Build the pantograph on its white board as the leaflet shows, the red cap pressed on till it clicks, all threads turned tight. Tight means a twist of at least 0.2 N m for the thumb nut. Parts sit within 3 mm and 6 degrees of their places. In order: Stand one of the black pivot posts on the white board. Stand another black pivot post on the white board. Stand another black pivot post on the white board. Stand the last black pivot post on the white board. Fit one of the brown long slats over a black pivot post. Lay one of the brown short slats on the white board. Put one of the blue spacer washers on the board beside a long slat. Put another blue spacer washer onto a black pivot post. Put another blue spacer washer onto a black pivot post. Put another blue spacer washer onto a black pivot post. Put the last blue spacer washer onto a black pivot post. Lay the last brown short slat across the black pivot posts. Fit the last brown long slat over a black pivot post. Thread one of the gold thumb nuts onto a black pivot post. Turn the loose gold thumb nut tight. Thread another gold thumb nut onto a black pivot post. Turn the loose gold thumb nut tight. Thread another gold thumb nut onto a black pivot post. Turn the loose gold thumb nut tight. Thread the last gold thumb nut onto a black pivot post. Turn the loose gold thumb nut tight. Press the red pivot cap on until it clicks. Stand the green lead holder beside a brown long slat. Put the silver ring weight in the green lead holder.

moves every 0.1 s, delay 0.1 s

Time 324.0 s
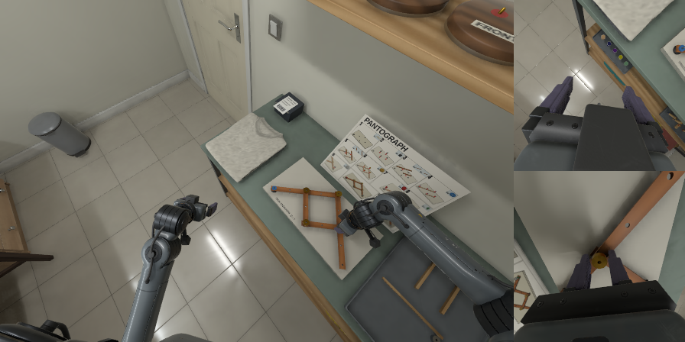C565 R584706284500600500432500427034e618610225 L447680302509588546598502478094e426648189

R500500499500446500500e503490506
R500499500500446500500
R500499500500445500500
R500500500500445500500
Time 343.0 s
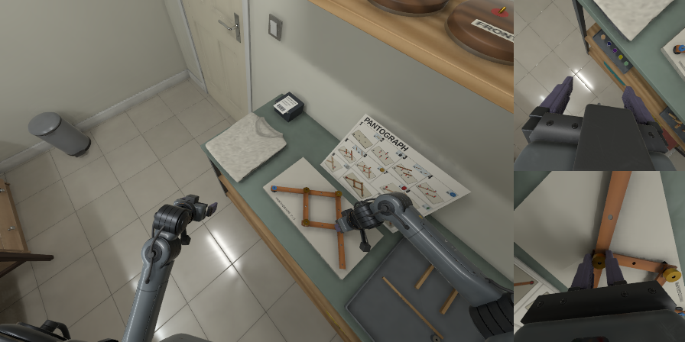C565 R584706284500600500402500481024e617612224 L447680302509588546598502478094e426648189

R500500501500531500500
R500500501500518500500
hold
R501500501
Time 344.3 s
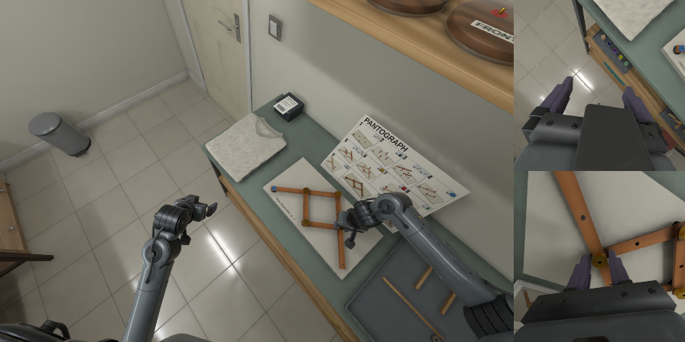C565 R584706284500600500404500527034e616615223 L447680302509588546598502478094e426648189

R506475489e518475495
R511475476500499500500e523469486
R516483464500498500500e524471474
R520492457
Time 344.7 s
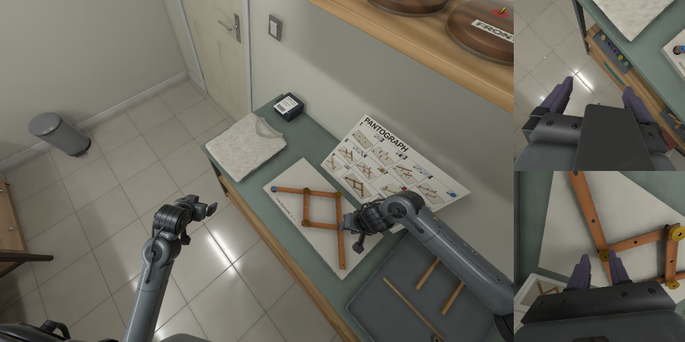C565 R587696279501600500403500526034e624604221 L447679302509588546598502478094e426648189

R521498453499499501500
R521499453499498501494
R522500455500498500500
R522500454
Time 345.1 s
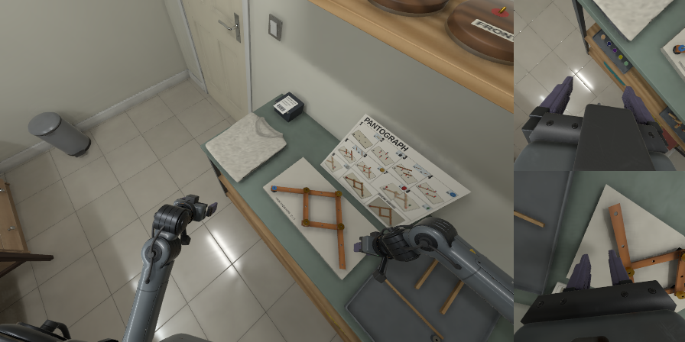C565 R596694260500600500403500524034e632594203 L447679302509588546598502478094e426648189

R522500453500499500500
R522500454500498500500
R522500454
R522500454500499501500
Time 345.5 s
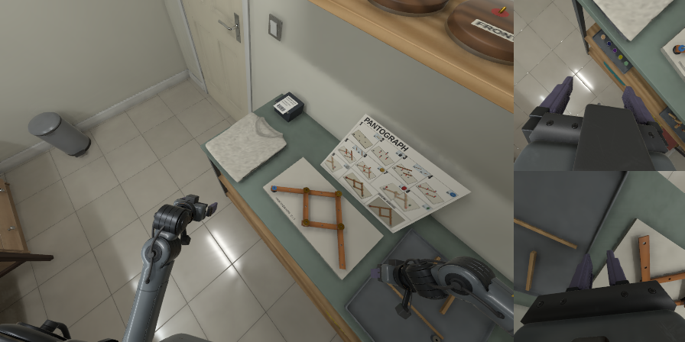C565 R606694239500600500402500521028e635582186 L447679302509588546598502478094e426648189

R521500454500498501500
R522500454500498500500
R521500454
R521500454500499500500
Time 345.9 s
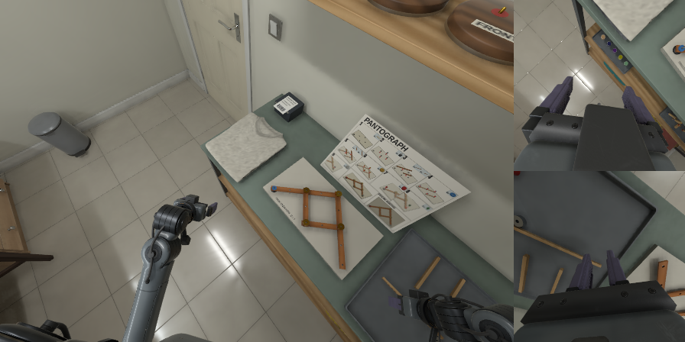C565 R615694219500600500402500519028e635567174 L447680302509588546598502478094e426648189

R522500454500498500500e493475483
R522500454500498500500
R522500454
R521500454500499500500
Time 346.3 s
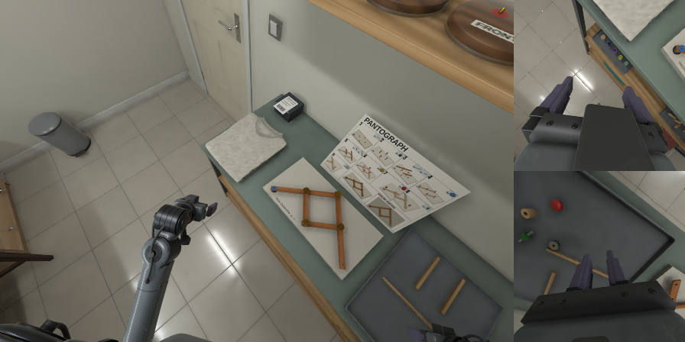C565 R625694198500600500401500517028e632556167 L447680302509588546598502478094e426648189

R521502457500498500500
R519506461500498500500
R514510470
R509512479500499500500
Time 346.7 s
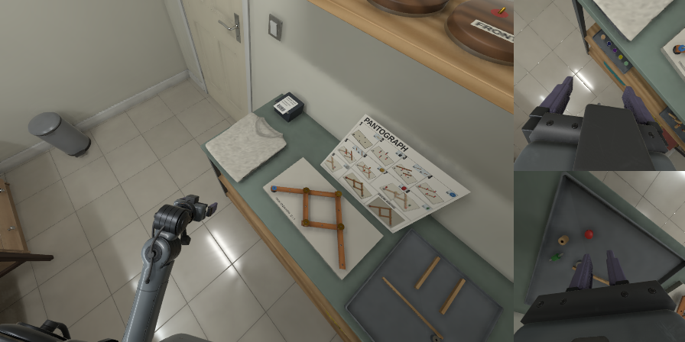C565 R634695179500600500401500514028e630551165 L447680302509588546598502478094e426648189

R505511489
R502507496
R500504499
hold
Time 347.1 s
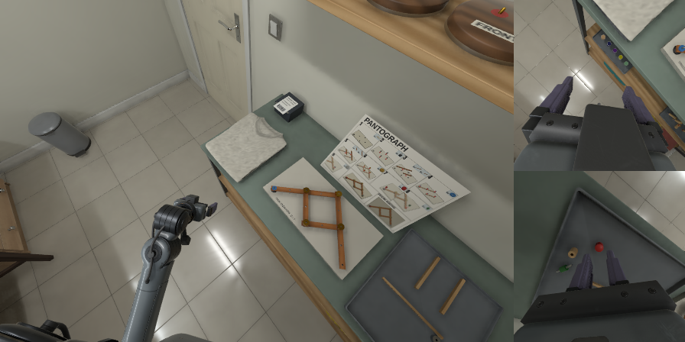C565 R637700173500600500401500513028e631555166 L447680302509588546598502478094e426648189

hold
hold
hold
R501513500
R501525501
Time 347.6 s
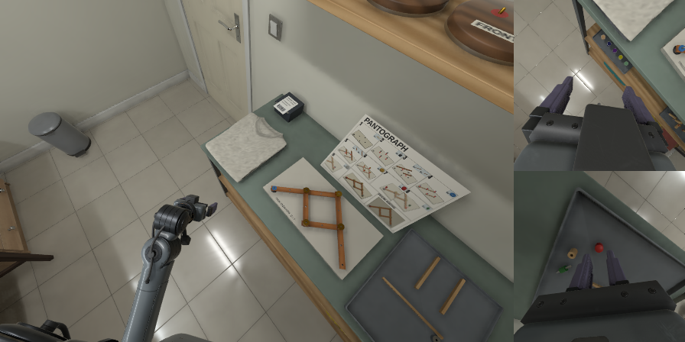C565 R637701173500600500401500514028e632555166 L447680302509588546598502478094e426648189

R499527501
R499522500
R500516499
R500510500
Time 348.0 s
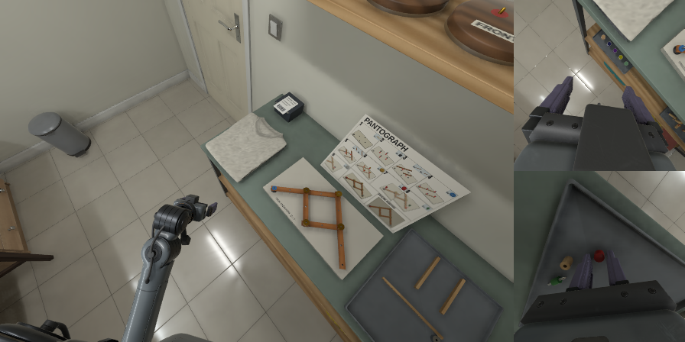C565 R637712173500600500401500514028e634565170 L447680302509588546598502478094e426648189

R500505501
R500502500
R501501500
hold
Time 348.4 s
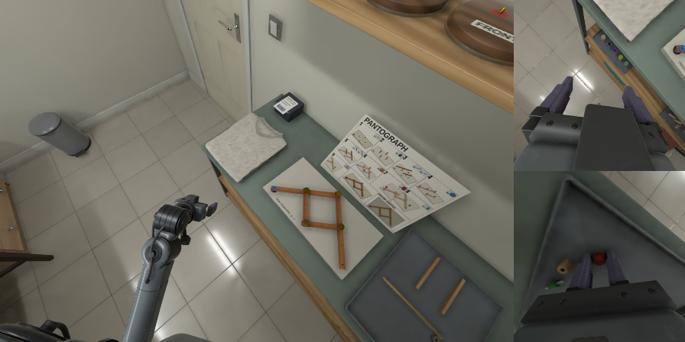C565 R637714173500600500401500514028e634568171 L447680302509588546598502478094e426648189

hold
R500500500500500500472
hold
hold
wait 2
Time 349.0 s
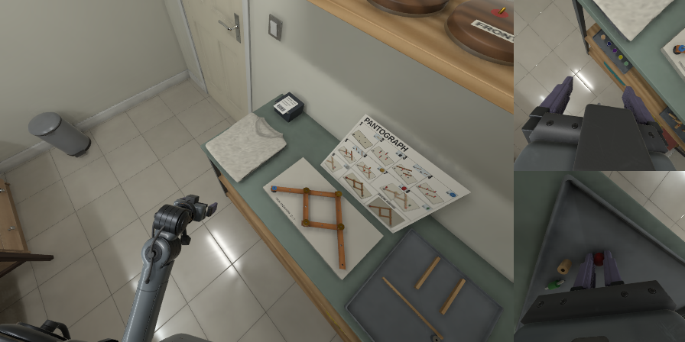C565 R637714174500600500401500514019e634568171 L447680302509588546598502478094e426648189

hold
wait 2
R500489500
R499478500500499500500
R499467502
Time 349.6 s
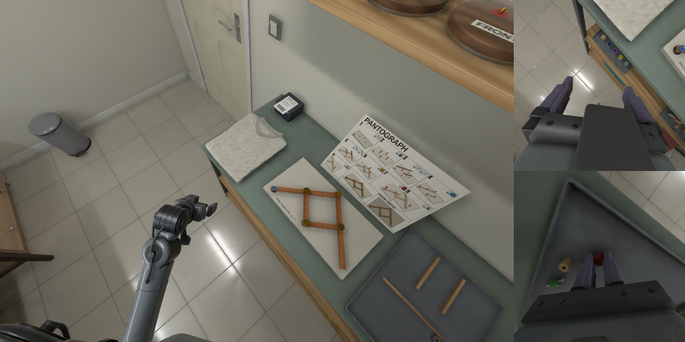C565 R637711173500600500401500513019e634567170 L447680302509588546598502478094e426648189

R495461507500498500500
R486467519500497500500
R475478532
R469489541500498501500
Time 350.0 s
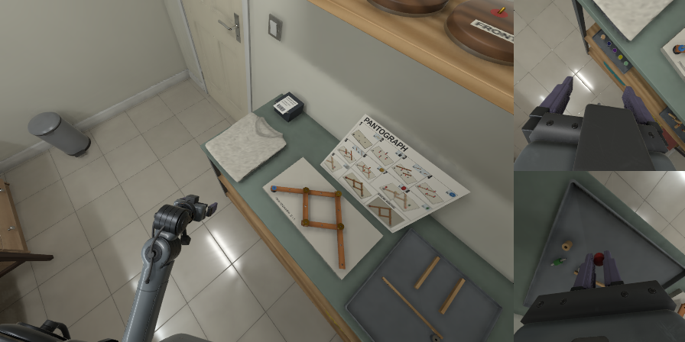C565 R633696179501600500401501510019e631552166 L447680302509588546598502478094e426648189

R467496543500497501500
R467499543500497500500
R467500542500497500500
R467501542500497500500
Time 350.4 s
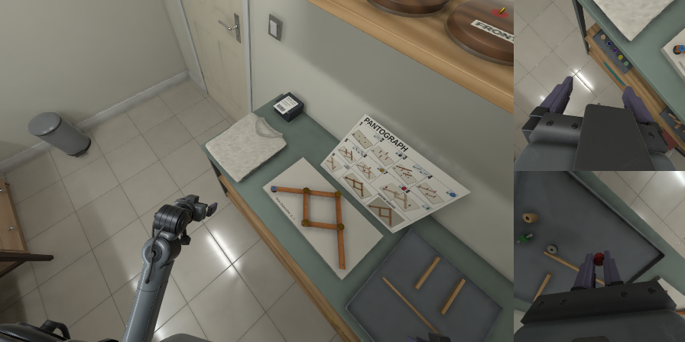C565 R618694198500600500400500506019e632555167 L447680302509588546598502478094e426648189

R467500543500498500500
R467500543500498500500
R468500543500497500500
R467501543500497500500
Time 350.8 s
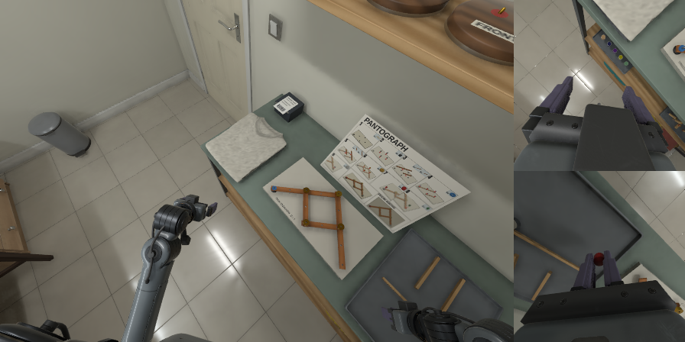C565 R604694217500600500400500502019e635567174 L447680302509588546598502478094e426648189

R468501543500498500500
R468500543500498500500
R467500542500498500500e495537542
R467500542500497500500e491534547
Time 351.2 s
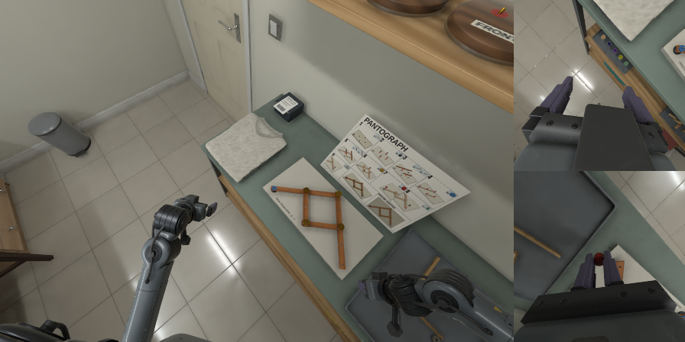C565 R589694236500600500400500499019e635585187 L447680302509588546598502478094e426648189

R468500543500497500500e486534547
R467500542499498500500e482532548
R467500542500498500500e479523552
R467500543500497500500e479511556
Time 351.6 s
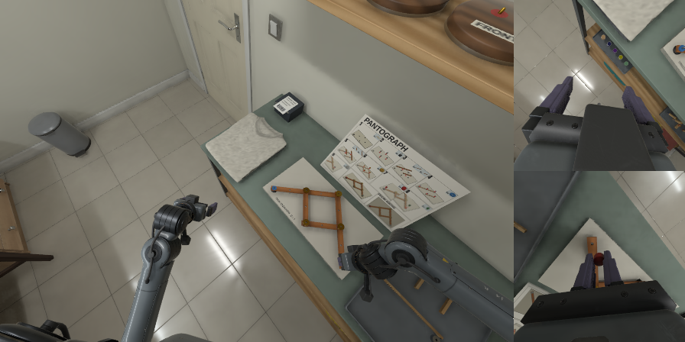C565 R574694255500600500400500495019e629600207 L447680302508588546598502478094e426648189

R467500543500497500500e478500558
R468500542500497500500e475492558
R468500542e472487556
R468500542500498500500e469489550
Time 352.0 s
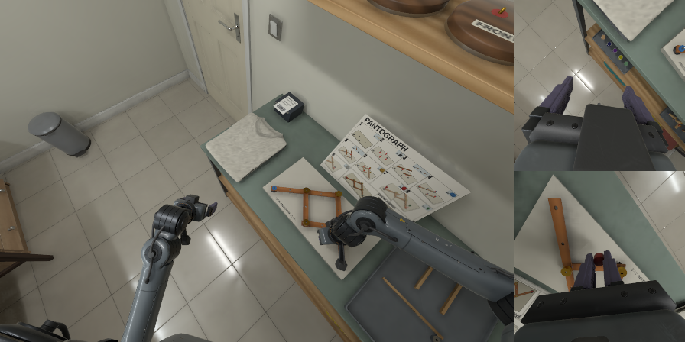C565 R560694273500600500400500490019e619601233 L447680302508588546598502478094e426648189

R467499543500497500500e466496542
R467500542500497500500e463501536
R467500541500497500500e461494536
R467500542501498500500e459491534
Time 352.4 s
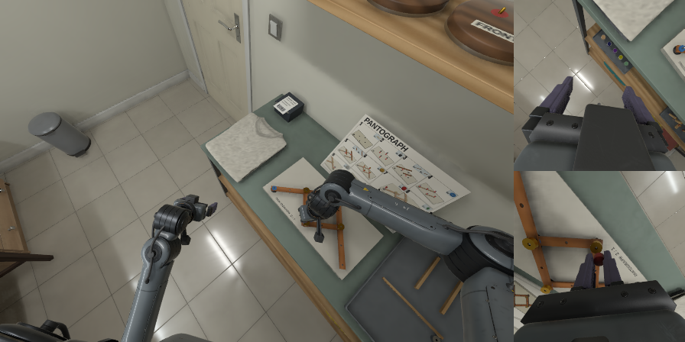C565 R546694292500600499401500487019e604599252 L447680302508588546598502478094e426648189

R468499544501498500500
R468500543500497500500
R468500542501497500500
R469500540501498500500
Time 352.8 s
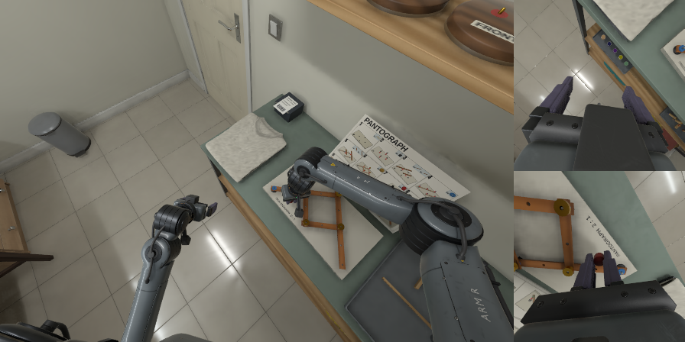C565 R531694311500600499402500483019e584597266 L447680302508588546598502478094e426648189

R472502536500498500500
R477504529500498500500
R483505522501498500500
R491506513
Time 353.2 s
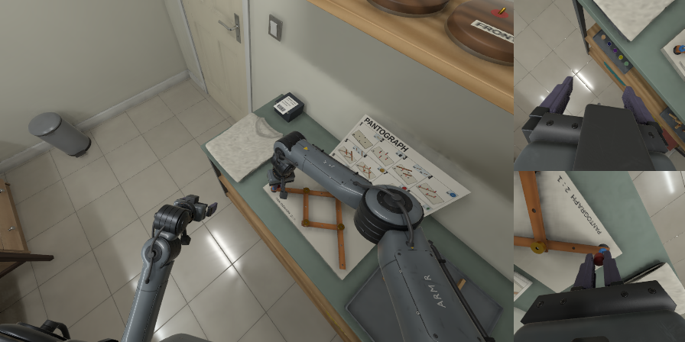C565 R519695326500600499402500479019e561596272 L447680302508588546598502478094e426648189

R497505507501499500500
R499503503
hold
hold
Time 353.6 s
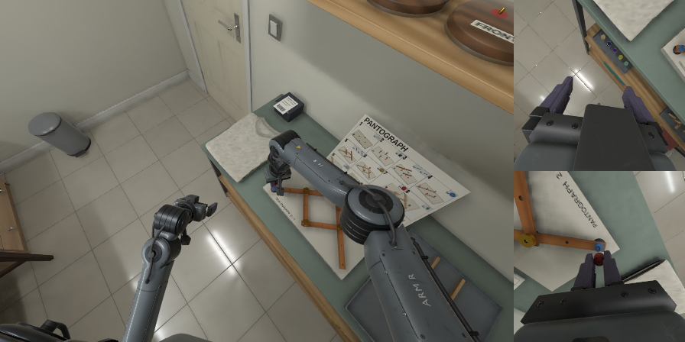C565 R518697328500600500402500478019e554597272 L447680302509588546598502478094e426648189

hold
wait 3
R501504498
R502509497
R501513498
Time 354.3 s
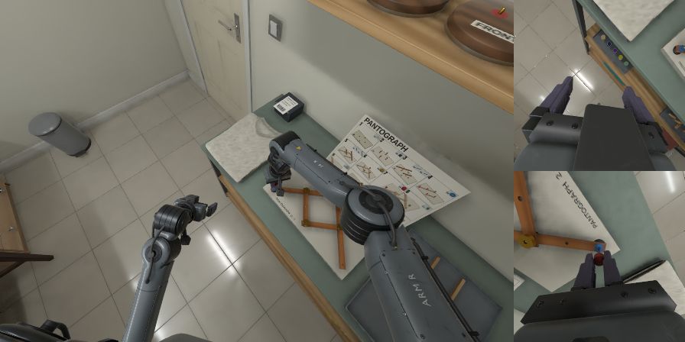C565 R518698328500600500402500478019e554597272 L447680302509588546598502478094e426648189

R500515500
R500512500
R501508500
R500507500
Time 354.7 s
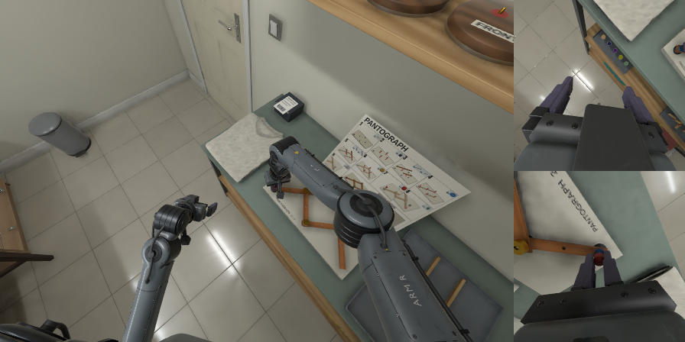C565 R518704328500600500402500478019e551601271 L447680302509588546598502478094e426648189

R499506500
R500505500
R501505500
R501506500
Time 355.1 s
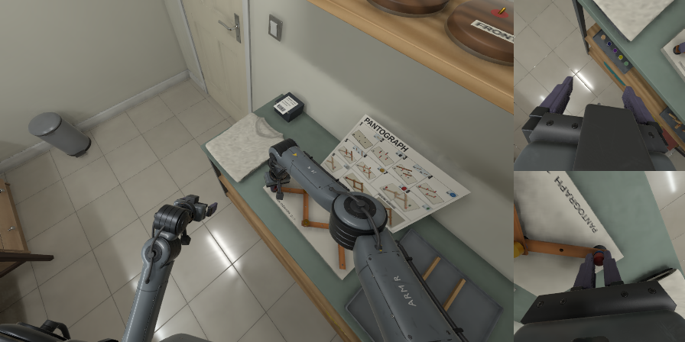C565 R518706328500600500402500478019e549602270 L447680302509588546598502478094e426648189

R501507500
R501506499
R501505499
hold
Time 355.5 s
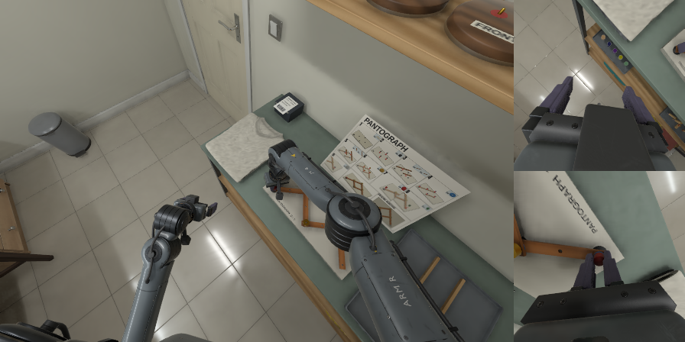C565 R518707328500600500402500478019e547603270 L447680302509588546598502478094e426648189

hold
R501502499
R501499499
R501498499
hold
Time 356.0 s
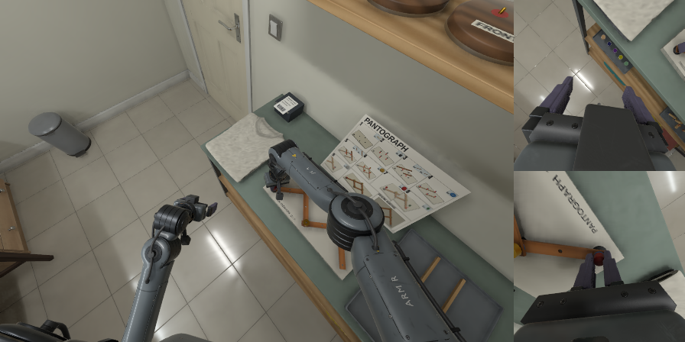C565 R518707328500600500402500478019e548603270 L447680302509588546598502478094e426648189

hold
R501498500499500500510
R501498500499500500509
hold
hold
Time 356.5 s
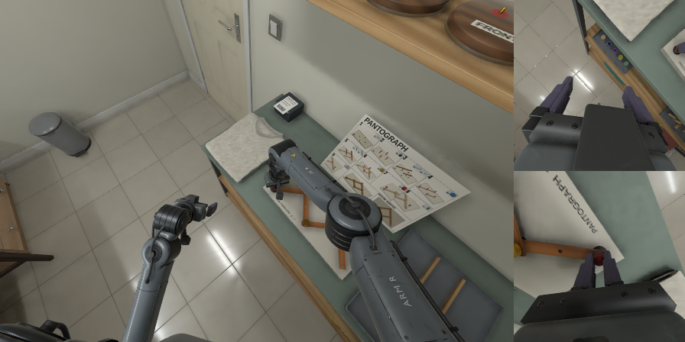C565 R518707328500600500402500478019e547603270 L447680302509588546598502478094e426648189

hold
hold
hold
hold
R500490499500497500500
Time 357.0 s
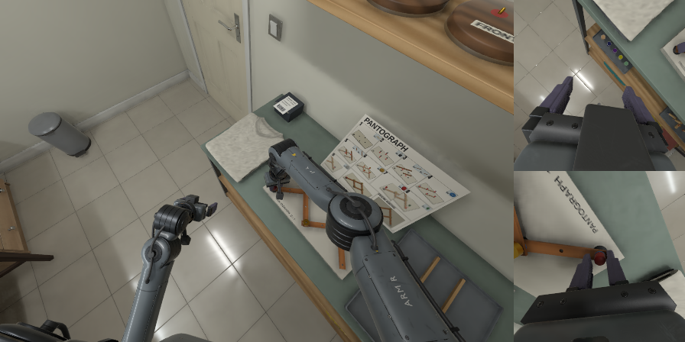C565 R518707328500600500402500478028e547602270 L447680302509588546598502478094e426648189

R502479498500493500500
R511473491500491500500e542481506
R520474480500490500500
R530482469500490500500
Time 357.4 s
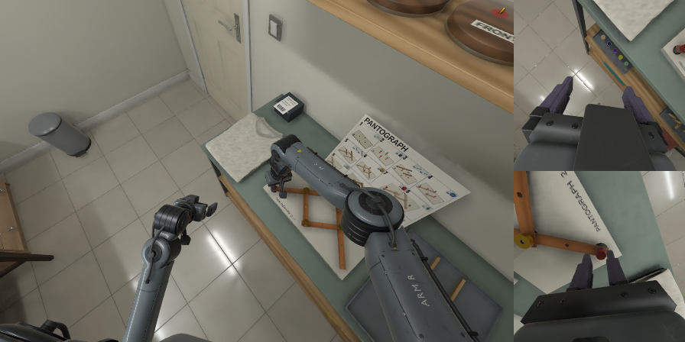C565 R520699326500600500405500470028e558598272 L447680302509588546598502478094e426648189

R536492462500490500500
R539498460499490500500
R539500460499490500500e551494479
R539501460499490500500e548493476
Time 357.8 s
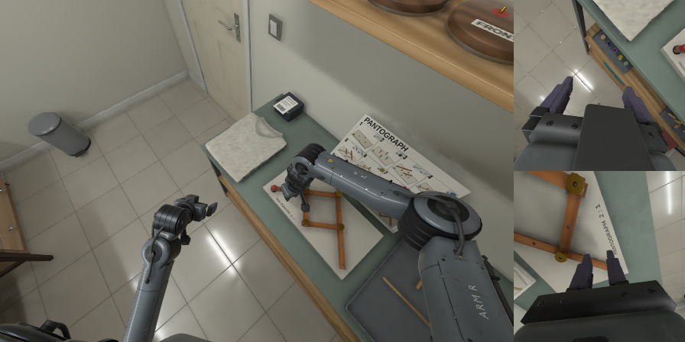C565 R535694311500600501411500455028e584594267 L447679302509588546598502478094e427648189

R539501460500489500497e545493473
R539500460500489500500
R538500461499490500500
R539500461499490500500
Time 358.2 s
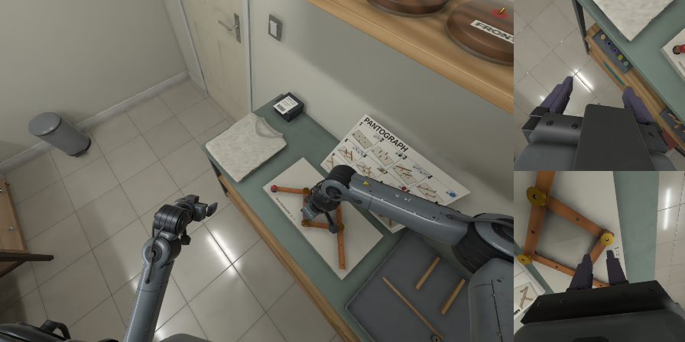C565 R552694293500600501419501441026e605591255 L447680302509588546598502478094e426648189

R539500461500490500500
R539500461500490500500
R539501461499490500500e530489459
R538501461500490500500e527487457
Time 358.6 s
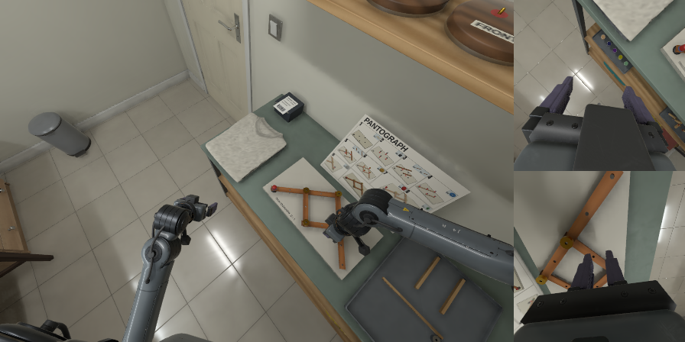C565 R570694276500600500429501429025e621588238 L447680302509588546598502478094e426648189

R538500461500490500500
R539500460499490500500
R539500461499490500500
R539500461500489500500
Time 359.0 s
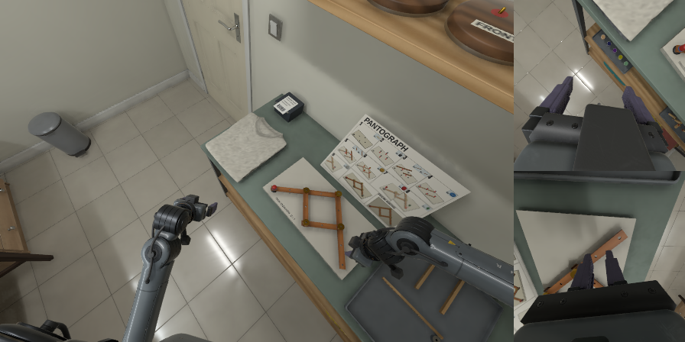C565 R587694259500600500441500419025e632582217 L447680302509588546598502478094e426648189

R539500460500489500500
R539500460500490500500
R539500461500490500500
R539500461500490500500
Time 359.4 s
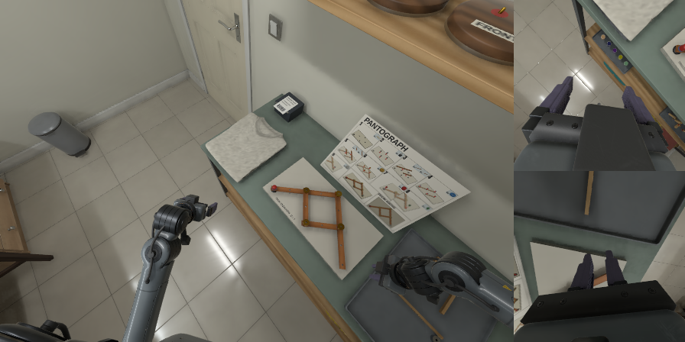C565 R604694241500600500455500411025e636578193 L447680302509588546598502478094e426648189

R539501461500490500500
R539501461500489500500
R538500461500489500500e489490460
R539500461500490500500
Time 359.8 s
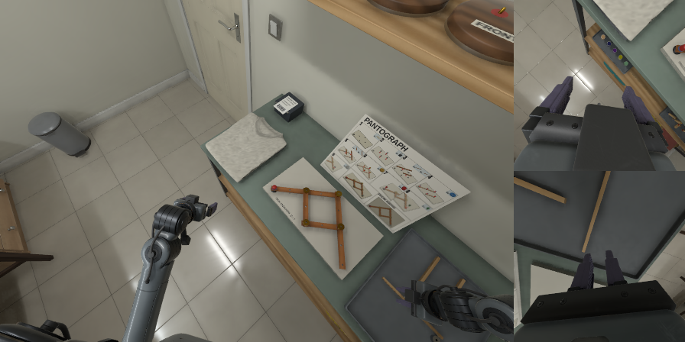C565 R622694224500600500469500405025e634572172 L447680302509588546598502478094e426648189

R539500462500490500500
R539499461500489500500
R539499461500489500500
R539500460500490499500e492494483
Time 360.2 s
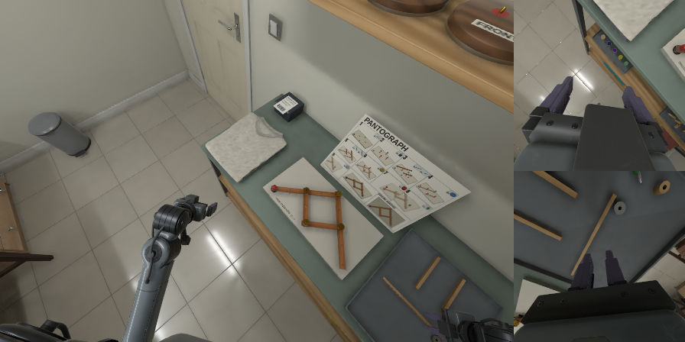C565 R639694207500600500485500401025e630568159 L447679302509588546598502478094e426648189

R538501462500490499500e493496485
R536503463500490500500
R533505467500490500500
R526508474500490500500
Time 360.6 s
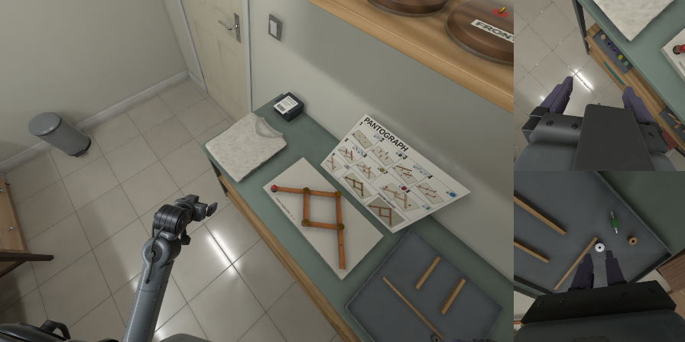C565 R656694190500600500501500400025e627566153 L447680302509588546598502478094e426648189

R518511482500492500500
R510511491500494499500
R503509496
R500505499500499500500
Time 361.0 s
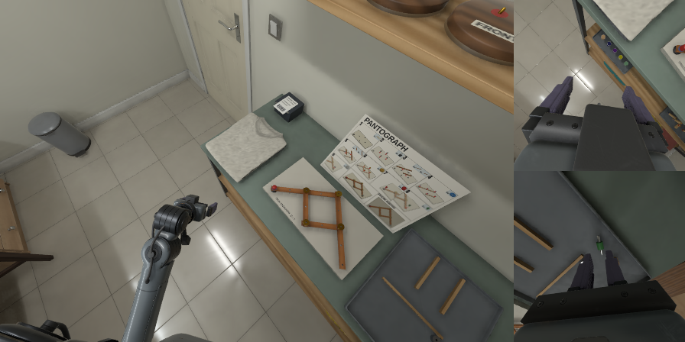C565 R664699181500600500513500401025e629567157 L447680302509588546598502478094e426648189

R500501500
hold
hold
hold
R501514500500501500500
